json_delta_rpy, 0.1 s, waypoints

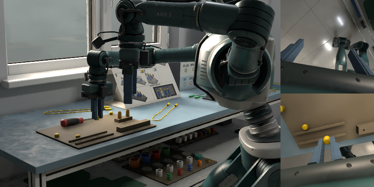R 509 -28 90, 1 0 -100, -64 -77 -1, 16. L 348 370 259, 0 0 -100, 0 -100 0, 110. Base. Camera 246 1385 475, 7 -98 -21, -100 -8 1

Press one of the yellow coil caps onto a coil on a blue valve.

{"right": {"position": {"x": -28.1, "y": -40.7, "z": 56.2}, "rotation": {"roll": -0.6, "pitch": 0.6, "yaw": 0.0}, "grip": 0.00}, "left": {"position": {"x": -0.1, "y": -0.1, "z": -0.2}}}
